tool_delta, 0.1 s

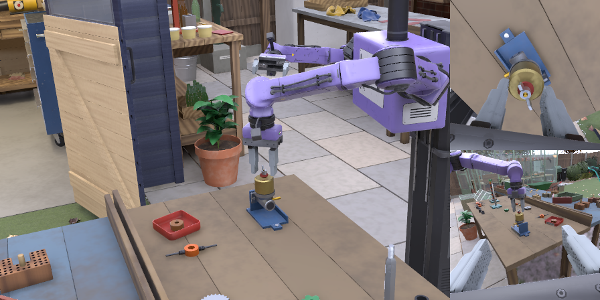R 123 483 1985, -19 7 -98, -98 -11 18, 94. L 66 618 1441, 0 100 0, -92 0 40, 43. Camera 1543, -2 36 93, 100 6 0

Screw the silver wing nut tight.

R500500500 L500500500500500496500
